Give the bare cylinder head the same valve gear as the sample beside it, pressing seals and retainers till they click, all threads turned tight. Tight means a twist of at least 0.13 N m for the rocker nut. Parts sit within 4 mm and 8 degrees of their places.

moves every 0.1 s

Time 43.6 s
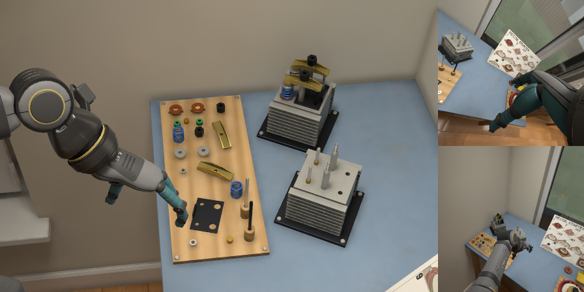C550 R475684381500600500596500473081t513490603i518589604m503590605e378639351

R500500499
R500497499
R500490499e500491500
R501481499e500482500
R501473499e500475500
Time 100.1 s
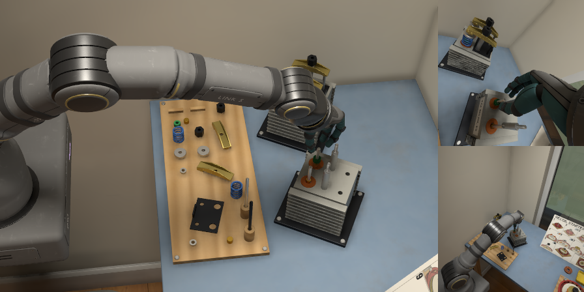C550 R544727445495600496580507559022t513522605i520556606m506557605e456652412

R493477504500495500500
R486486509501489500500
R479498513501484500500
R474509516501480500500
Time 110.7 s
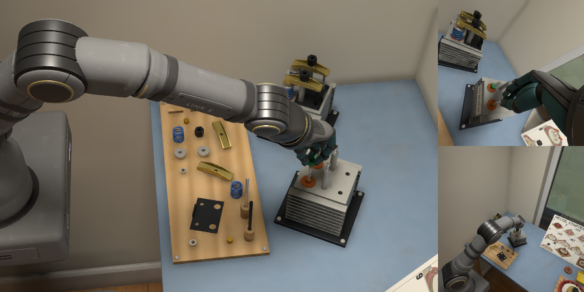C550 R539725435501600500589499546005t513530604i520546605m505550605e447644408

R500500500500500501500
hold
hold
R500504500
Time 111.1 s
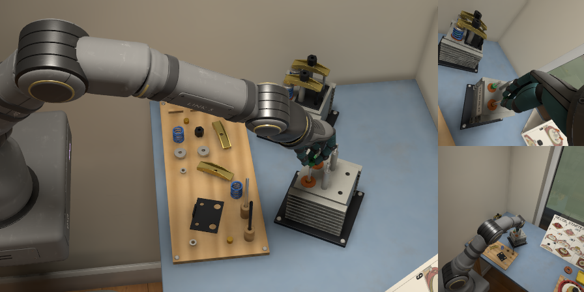C550 R539725435500600500589500546005t513530605i520546605m505550605e448644408

R500508501
R500509501
R500508500
R500507499
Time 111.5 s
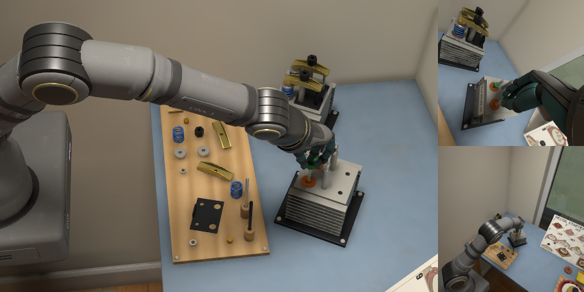C550 R539728435500600500589500546005t513530605i520546605m505550605e449645408

R500509499
R500512500
R500515500
R500515500
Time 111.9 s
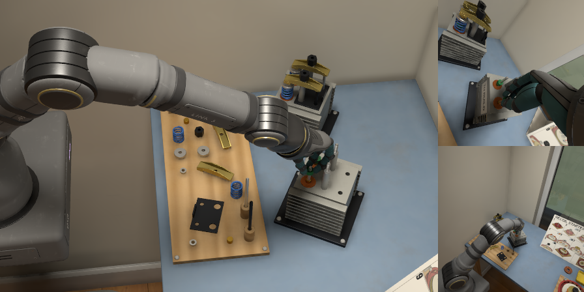C550 R539733435500600500589500546005t513530605i520546605m505550605e450646408

R500513499
R499510500
R500507499
R500504500
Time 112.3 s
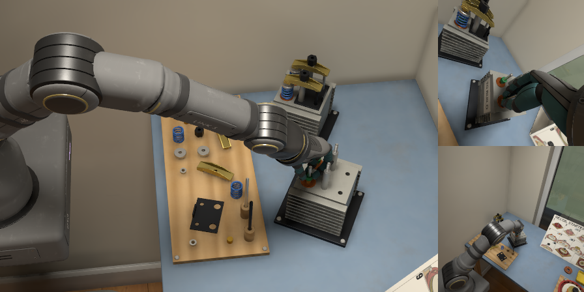C550 R539736435500600500589500546005t513530605i520546605m505550605e451648407

hold
hold
hold
hold
Rt499506498i499499500m500496499
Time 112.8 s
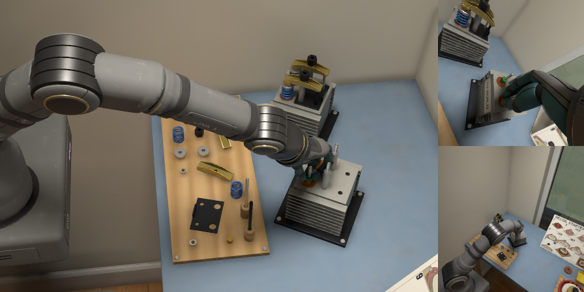C550 R539737435500600500589500546005t513530605i520546605m505550605e452648407

Rt500502500i500499500m500499500
Rt500499500i500501500m500501500
Rt500499500
Rt500498500i500502500m500502500
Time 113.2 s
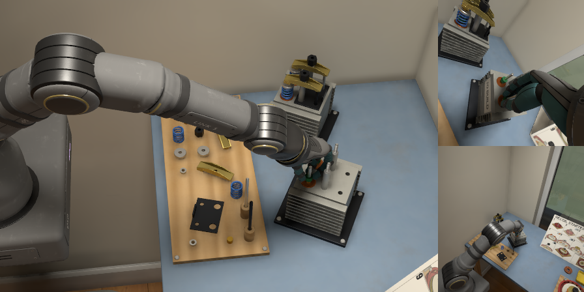C550 R539736435500600500589500546008t513529605i520547605m505552605e452648407

Rt500498500i500502500m500502500
Ri500502500
Ri500503500
R500499499i500503500m500499500
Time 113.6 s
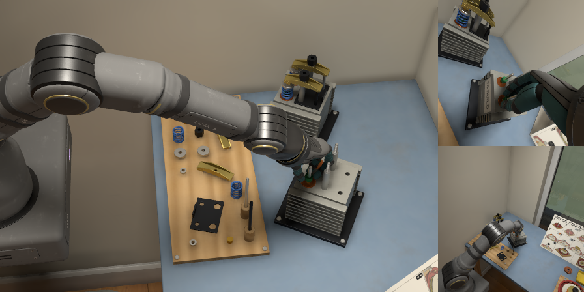C550 R539737435500600500589500546012t513527605i520550605m505553605e452648407

R500497499
R500495499
R502493499498500503500i500501500m501499500
R503492498497500506500
